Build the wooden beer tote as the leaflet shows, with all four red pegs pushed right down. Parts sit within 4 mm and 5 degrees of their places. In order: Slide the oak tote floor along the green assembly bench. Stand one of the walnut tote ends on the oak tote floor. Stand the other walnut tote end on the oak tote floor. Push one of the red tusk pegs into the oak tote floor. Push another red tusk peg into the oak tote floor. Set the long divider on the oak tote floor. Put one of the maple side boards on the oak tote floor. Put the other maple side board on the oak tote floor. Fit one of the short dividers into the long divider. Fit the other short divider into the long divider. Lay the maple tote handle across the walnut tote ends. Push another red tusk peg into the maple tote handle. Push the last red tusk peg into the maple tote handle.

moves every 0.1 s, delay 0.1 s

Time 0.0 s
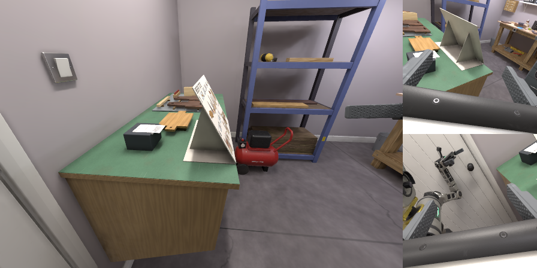C527 R557513293401507513515535592110e604580272 L422512297570507572572503430110e386579243 E491527

hold
E504510
E514534
E525562
E532580
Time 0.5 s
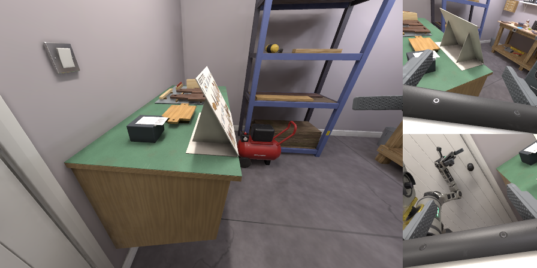C533 R560511291402507518519535592110e606577268 L425509301573507568568503427110e387576249 E494533

E530575
E520551
hold
hold
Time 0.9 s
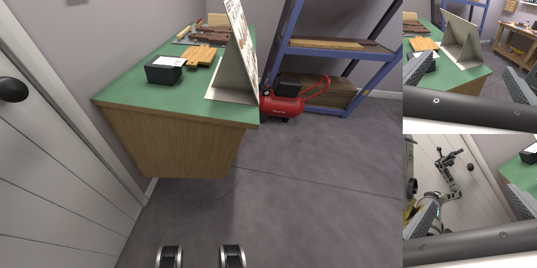C548 R566505287404507528529535589110e610572260 L433503311579507560560503420110e390570263 E500548

hold
hold
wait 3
B499500495
B498500487
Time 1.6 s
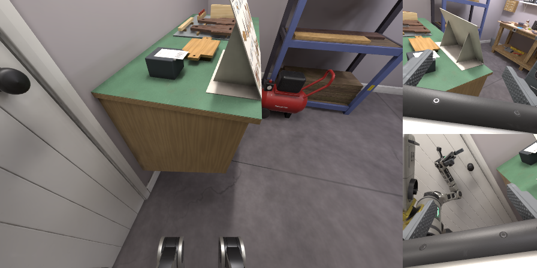C549 R566505287404507528529535589110e610571259 L433503312580507560560503420110e390570264 E500549

B497500478
B495500469
L501500500 B494500460
R501500499 L501500500 B493500452
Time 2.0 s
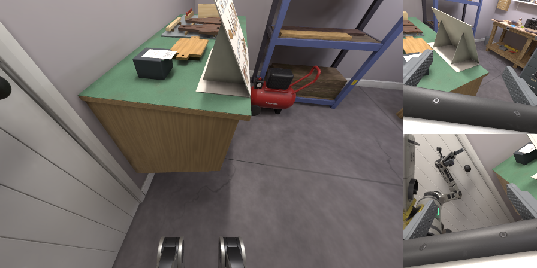C549 R566505287404507528529535589110e609571261 L433503312580507560560503420110e389570262 E500549

B492501445
B491501438
B490501432
B489500428
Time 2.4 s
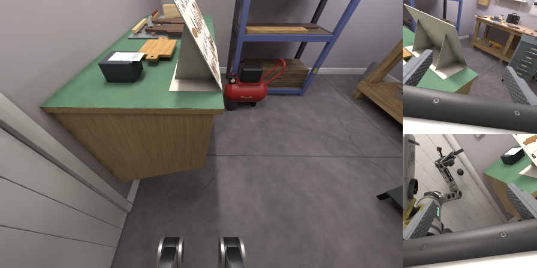C549 R567505287404507528529535589110e610572259 L434503312580507560560503420110e390570264 E500549

R500500499 L501500500 B489500425
B489501422
R500500500 B488501420
B488501420
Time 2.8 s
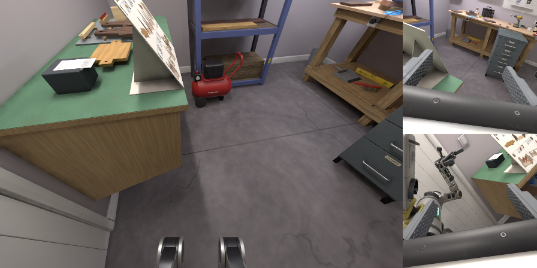C549 R567505287404507528529535589110e610572259 L434503312580507560560503420110e390570264 E500549

B488501420
B488501422
B489501425
B490501429
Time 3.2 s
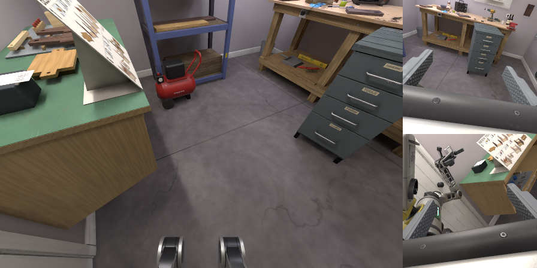C549 R567505287404507528529535589110e610572259 L434503312580507560560503420110e390570264 E500549

B490501433
B491500439
B492500446
L499500500 B493500454
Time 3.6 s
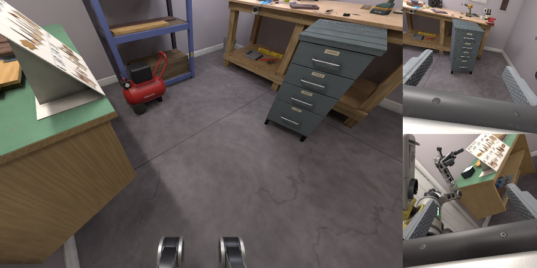C549 R567505287404507528529535589110e609572262 L434503312580507560560503420110e389570262 E500549

R499500501 B494500461
B496500469
B497500479
L499500500 B498500488
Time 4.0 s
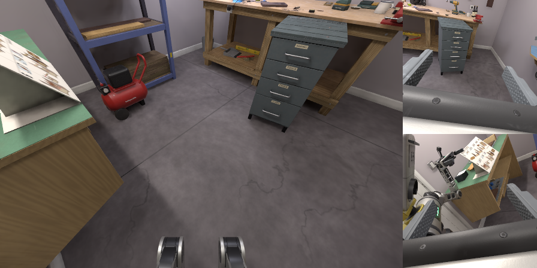C549 R567505287404507528529535589110e610572259 L434503312580507560560503420110e390570264 E500549

R499500500
hold
hold
hold
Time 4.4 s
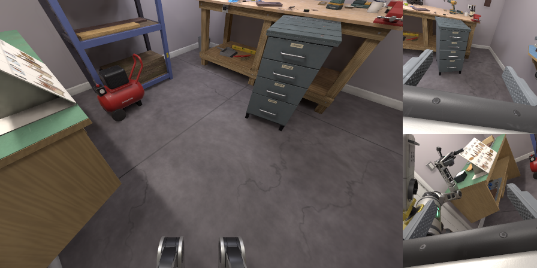C549 R566505287404507528529535589110e610572259 L433503312580507560560503420110e390570264 E500549

hold
R500499500 L500499500
R500495500e500495500 L500495500e500495500
R500489500e500489500 L500489500e500489500
R500483500e500483500 L500483500e500483500
